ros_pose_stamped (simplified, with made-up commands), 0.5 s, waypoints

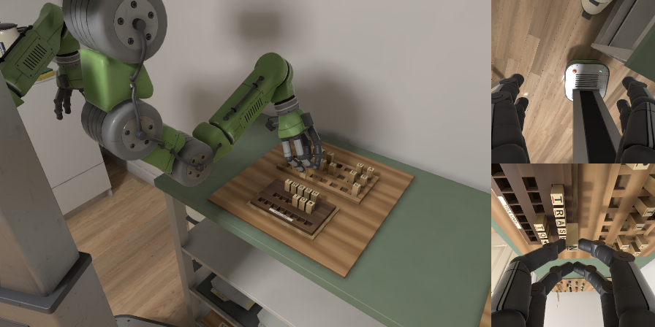R 360 -490 122, -19 -44 -88, 91 -42 1, 12, tips 19 -15 147, 18 13 146, -18 6 146, -18 -6 146. L 359 148 192, 0 0 -100, 0 -100 0, 126, tips 18 74 147, 18 -74 147, -18 -74 147, -18 74 147. Base. Camera -405 -518 665, 79 21 -58, 24 -97 -2
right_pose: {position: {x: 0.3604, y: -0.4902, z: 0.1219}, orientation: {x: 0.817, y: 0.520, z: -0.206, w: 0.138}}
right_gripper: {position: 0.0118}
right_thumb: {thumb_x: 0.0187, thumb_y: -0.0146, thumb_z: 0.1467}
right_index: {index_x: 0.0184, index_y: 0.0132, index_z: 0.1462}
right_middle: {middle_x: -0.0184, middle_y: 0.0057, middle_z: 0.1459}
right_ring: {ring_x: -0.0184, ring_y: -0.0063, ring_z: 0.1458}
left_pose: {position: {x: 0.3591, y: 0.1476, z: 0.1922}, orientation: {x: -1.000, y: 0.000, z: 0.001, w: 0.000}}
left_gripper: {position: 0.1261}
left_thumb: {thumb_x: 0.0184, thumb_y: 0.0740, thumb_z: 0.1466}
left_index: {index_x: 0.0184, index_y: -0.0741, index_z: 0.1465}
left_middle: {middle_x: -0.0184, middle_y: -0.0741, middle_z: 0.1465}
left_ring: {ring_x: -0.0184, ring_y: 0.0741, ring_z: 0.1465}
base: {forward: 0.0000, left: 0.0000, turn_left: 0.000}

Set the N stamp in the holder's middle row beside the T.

right_pose: {position: {x: 0.3067, y: -0.4593, z: 0.1008}, orientation: {x: 0.818, y: 0.519, z: -0.209, w: 0.134}}
right_gripper: {position: 0.0000}
right_thumb: {thumb_x: 0.0187, thumb_y: -0.0091, thumb_z: 0.1448}
right_index: {index_x: 0.0184, index_y: 0.0047, index_z: 0.1432}
right_middle: {middle_x: -0.0184, middle_y: -0.0004, middle_z: 0.1431}
right_ring: {ring_x: -0.0184, ring_y: -0.0003, ring_z: 0.1430}
left_pose: {position: {x: 0.3589, y: 0.1479, z: 0.1923}, orientation: {x: -1.000, y: 0.000, z: 0.000, w: -0.001}}
